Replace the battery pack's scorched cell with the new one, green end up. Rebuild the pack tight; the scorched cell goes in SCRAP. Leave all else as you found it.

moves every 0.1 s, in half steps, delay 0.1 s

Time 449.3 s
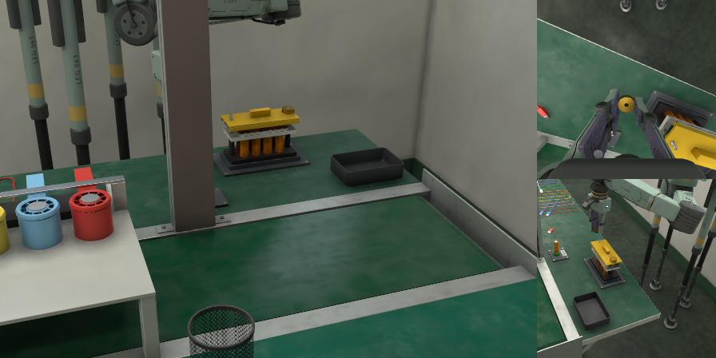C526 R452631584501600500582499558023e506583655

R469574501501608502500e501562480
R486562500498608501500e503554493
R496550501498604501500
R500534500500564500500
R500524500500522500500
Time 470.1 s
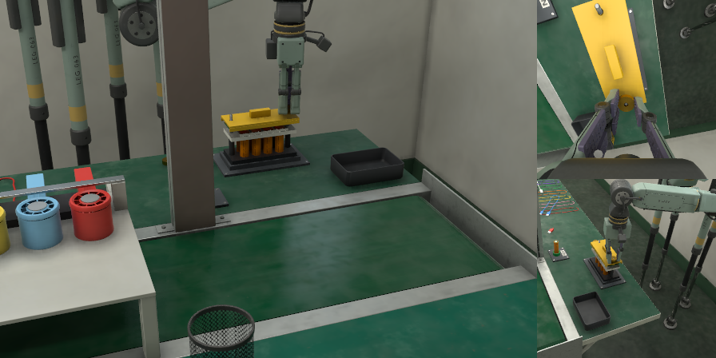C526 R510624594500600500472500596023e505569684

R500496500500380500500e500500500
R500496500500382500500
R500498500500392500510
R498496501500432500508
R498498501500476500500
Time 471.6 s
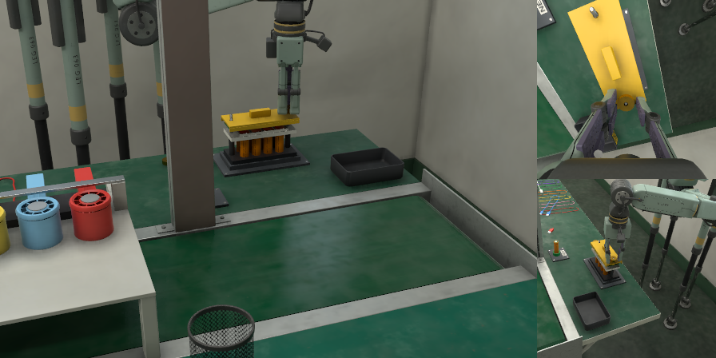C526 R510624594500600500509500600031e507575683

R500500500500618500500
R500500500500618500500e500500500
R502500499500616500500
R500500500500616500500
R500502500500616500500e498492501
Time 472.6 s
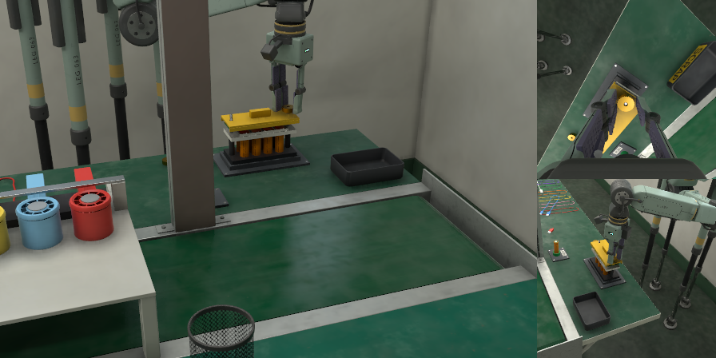C526 R510623594500600500565500424031e508579683

R498500501500620500500e498494501
R500500500502618499500
R500498500502618499500
R499502498500616500500e498496501
R500502500500618500500e498492504
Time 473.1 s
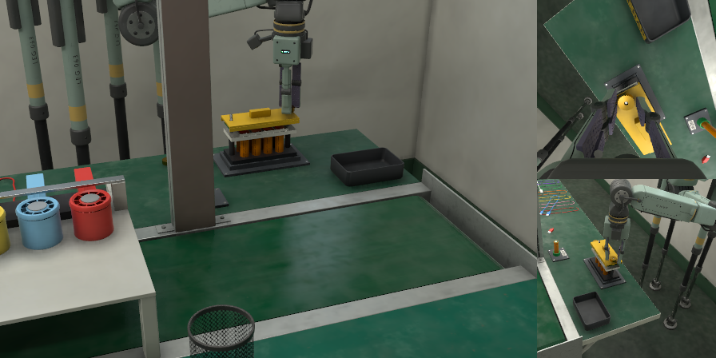C526 R510624593500600500461500408031e508579682

R498498501500620500500
R498500501500618500500
R500502500500610500486
R500500500500570500500
R500500500
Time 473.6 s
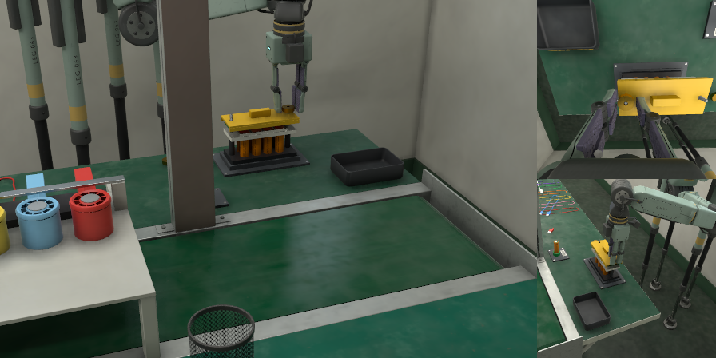C526 R510624594500600500402500480027e509583682

hold
hold
hold
R500500500502500499491
hold
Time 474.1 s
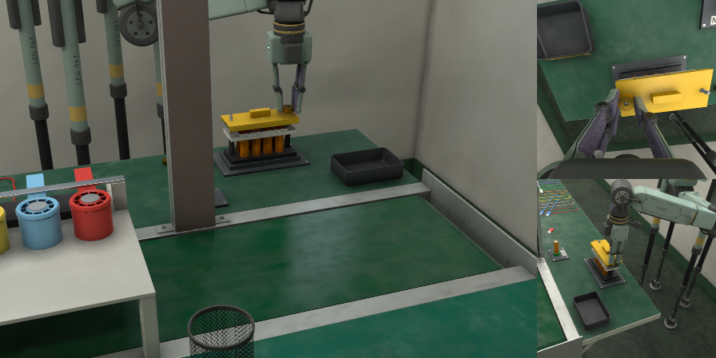C526 R510624594500600500402500481023e509583682

R500500500500500500500
hold
hold
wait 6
R500502500500450500500
R500502500500402500500
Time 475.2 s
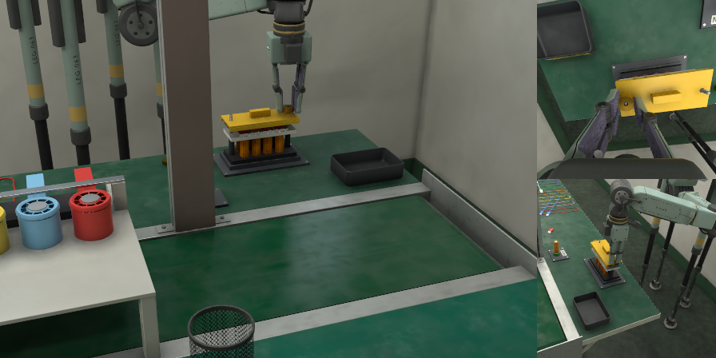C526 R510624594500600500406500467023e509583682

R500502500500384500500
R500502500500382500500
R500502500500380500500e492468505
R500502500500382500500
R500502500500384500500
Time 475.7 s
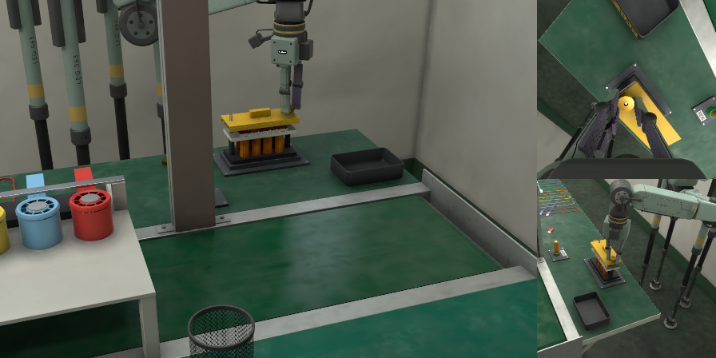C526 R510624594500600500488500401023e507575683

R500502500500384500500
R500500500500384500500
R500500500500384500500
R500502500500382500500e497494502
R500502500500382500500
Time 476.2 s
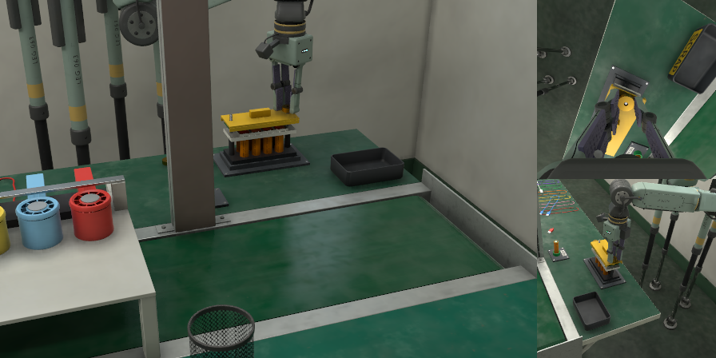C526 R510624594500600500583500445023e505569683

R500502500500382500500e503508501
R500502500499380498500
R500502500500382500500e503508501
R500500500500382500500e503506501
R500502500500382500500e501502502
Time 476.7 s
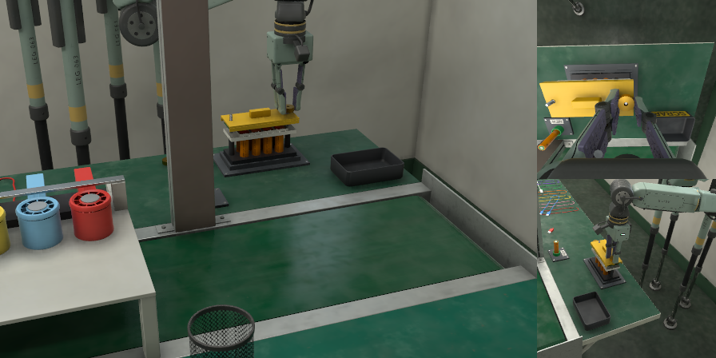C526 R510623594500600500591500541023e505569684

R500502500499384498500e501502502
R500502500500382500500
R500502500500384500500e500500500
R500500500500384500500e502504499
R500500500500382500500e502504499
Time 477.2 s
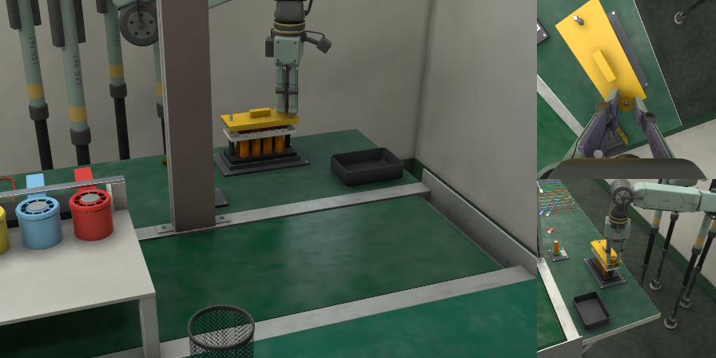C526 R510623594500600500494500600023e505569684

R500500500500382500500e500500500
R499500498500382500500
R499502498500380500500
R500502500500390500510e493482500
R500502500500432500508
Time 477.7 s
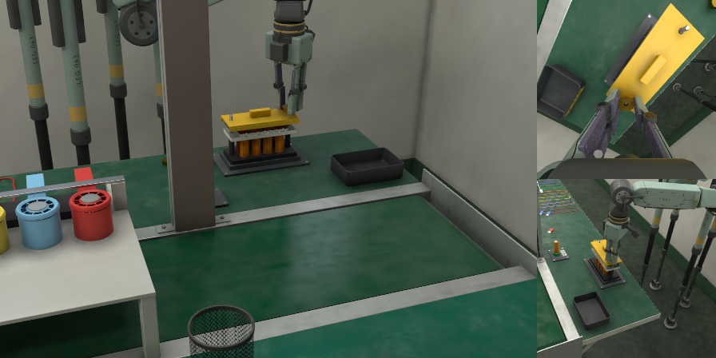C526 R510623594500600500408500540025e504565684

R500500500500476500500
R500498500
R500500500500508500500e504510499
R500500500500550500500
R500500500500594500500
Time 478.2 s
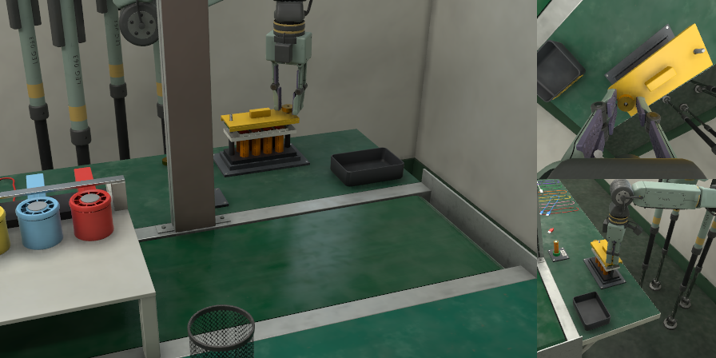C526 R510624594500600500410500544031e504567684

R500500500500616500500
R501500502500616500500
R501500502500616500500
R502500499500616500500
R502502499502616499500
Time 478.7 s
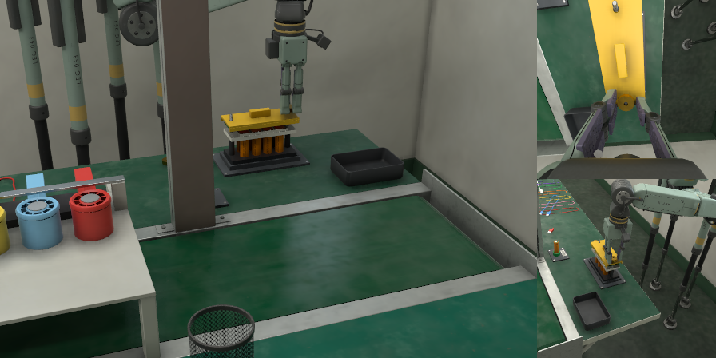C526 R510623594500600500487500599031e507574684

R500500500499620498500e509532492
R500500500500618500500
R500500500500616500500e500500500
R502500499500618500500
R500500500500616500500
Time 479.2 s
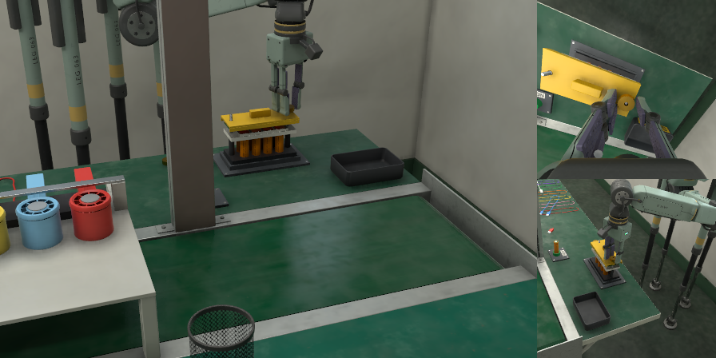C526 R510623594500600500589500546031e508579683

R499502498500616500500e498492501
R499500498500618500500
R500498500500616500500
R502502499500612500486e498494501
R502502499500568500500e493476504
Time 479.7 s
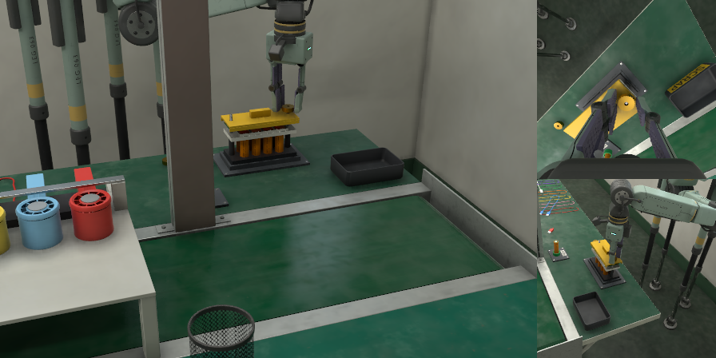C526 R510624594500600500583500444030e508579682

R498498501500526500500
hold
hold
hold
R500498500500500500492
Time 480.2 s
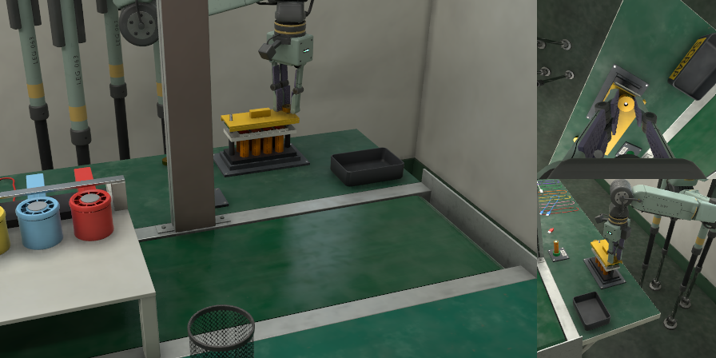C526 R510624594500600500576500435023e508577683

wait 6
R500496500
hold
hold
R500498500500450500500
R500498500500402500500
R500496500500384500500
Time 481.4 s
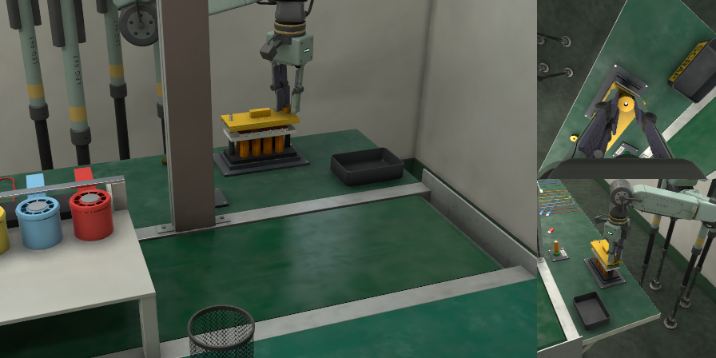C526 R510624594500600500590500455023e507575683

R499496503500382500500
R499496503500382500500
R500498500500384500500e494484502
R500498500500382500500e500498500
R498496501500384500500
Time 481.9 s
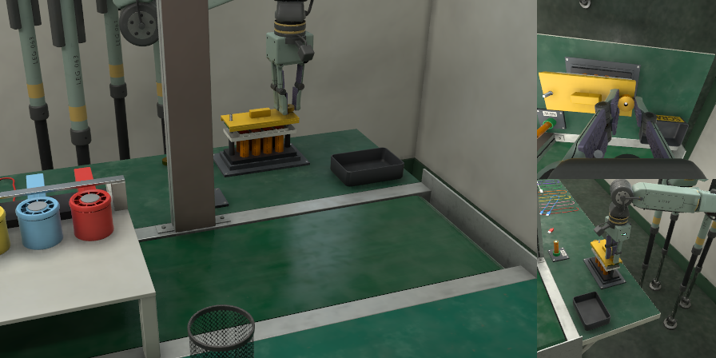C526 R510624594500600500586500551023e505569684

R498496501500384500500e500500500
R498496501500384500500
R500498500500382500500e502504499
R500498500500382500500e502504499
R500498500500382500500e501502497
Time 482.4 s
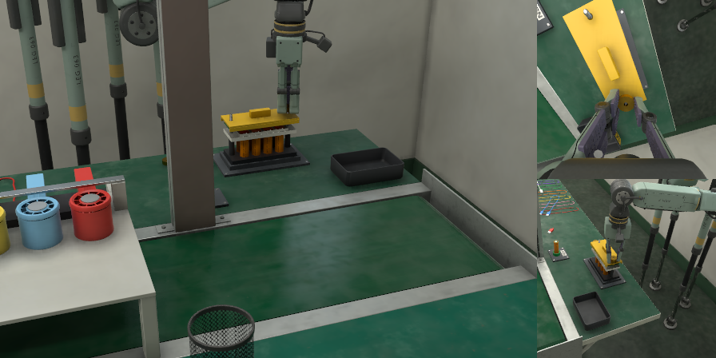C526 R510624594500600500481500598023e505569684

R500498500500384500500e501502497
R499498498500382500500
R499498498500390500500
R498492501500432500500
R498486501500476500500
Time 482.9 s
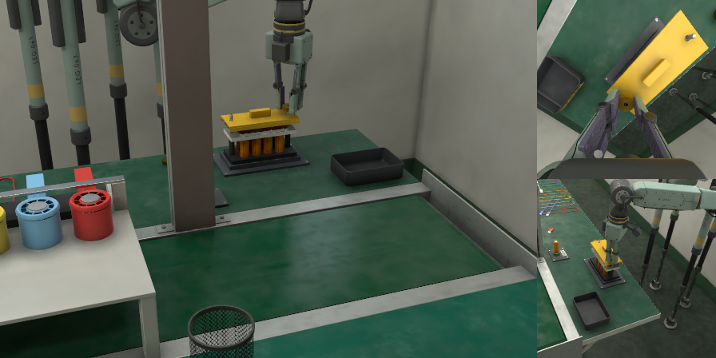C526 R510623594500600500406500534023e503565684

hold
R500496500
hold
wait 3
R500502500
hold
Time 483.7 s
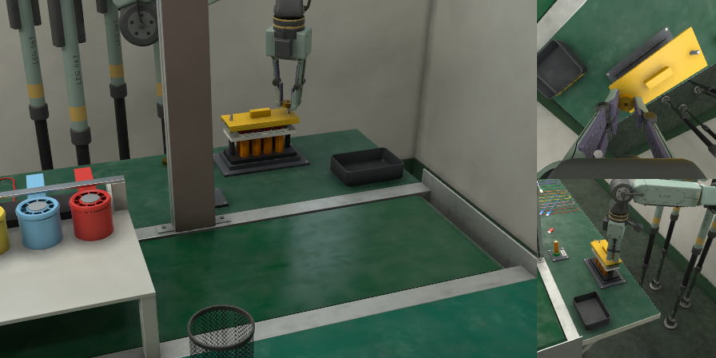C526 R510621594500600500405500530023e503564684

hold
hold
R502482496500540500500e506512494
R506466487500582500500e509520485
R513474461500598500500
R520496432500598500500
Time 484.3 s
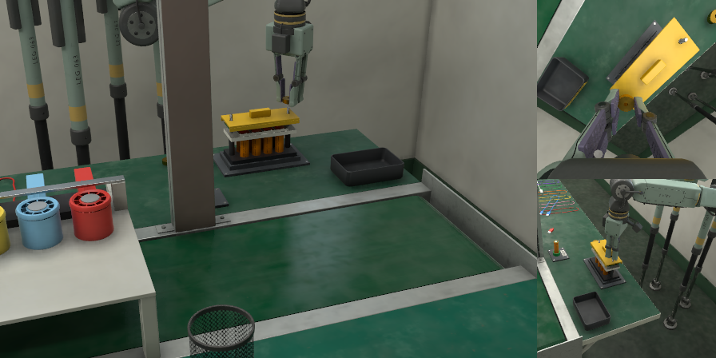C526 R511617592500600500424500565023e505568679

R529522412502596499500
R530538404499598498500
R530556407499598498500
R528570415499596498500
R523584433499598498500
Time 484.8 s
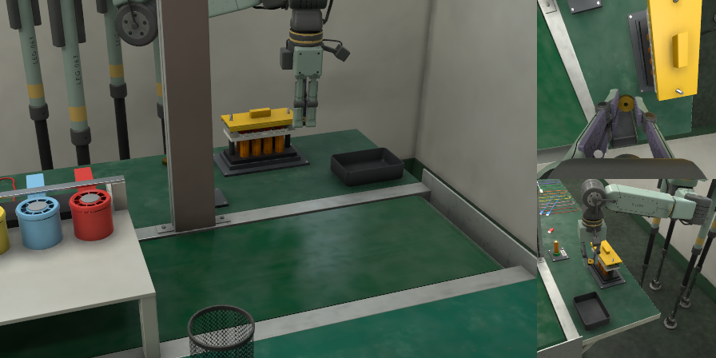C526 R518626568499600501505499600023e504580653

R518594447496600498500
R511586469496598498500
R505570485499592498500
R502546496499556498500
R502528499
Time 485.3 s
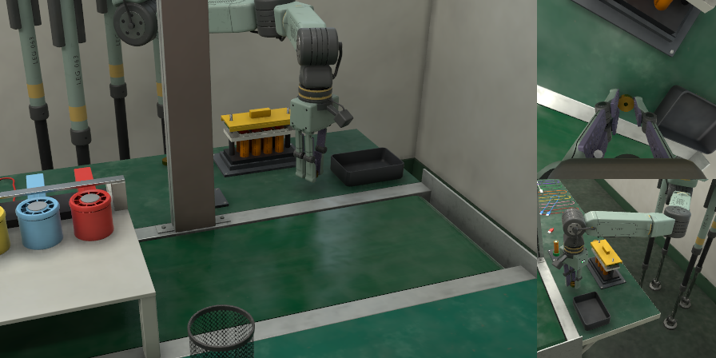C526 R521647558500600501580499561023e504591646

hold
R500504500500500500500
hold
hold
R500500500500500500510
R500498500500500500508
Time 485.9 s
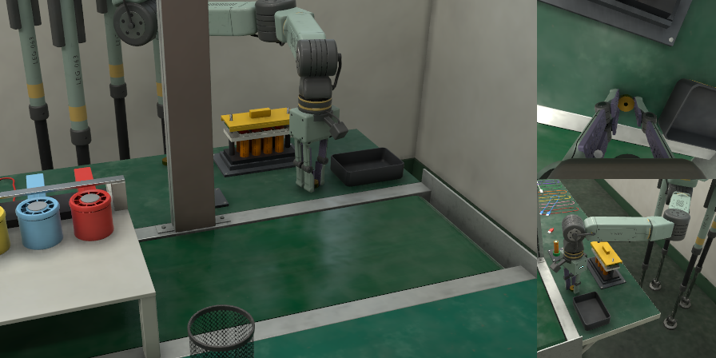C526 R521650558500600500582500558023e504592646

hold
hold
hold
hold
R500478500
R499452503500506500500
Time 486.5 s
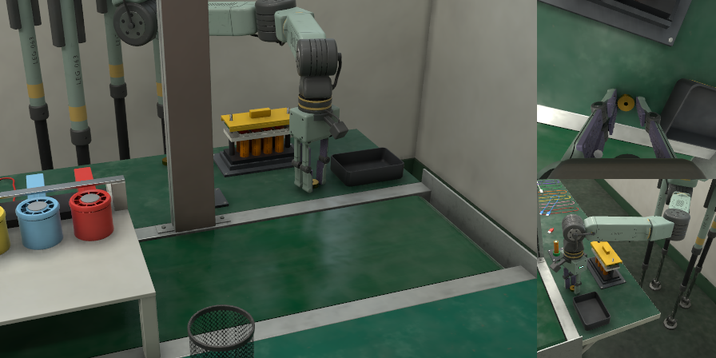C526 R521649558500600500582500558031e504591646

R490422511500542500500
R481408522500578500500
R469408537500594500500
R456418553501596502500
R446434564501596502500
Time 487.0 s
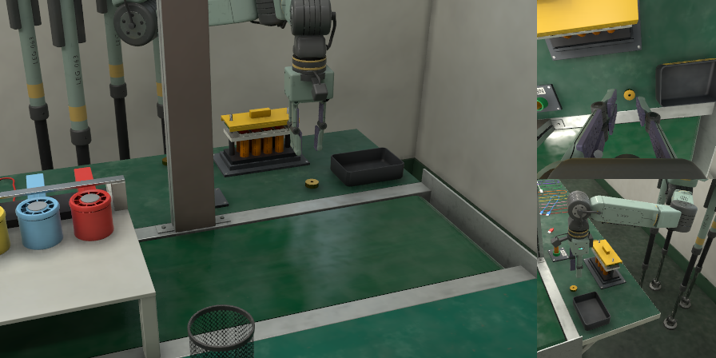C526 R516627564501600500600499503031e505580654

R439446571501598502500e509468568
R435460576503596501500e505470570
R433470580503600501500
R444488565501600502500e505494559
R461504547501590502500e501492542
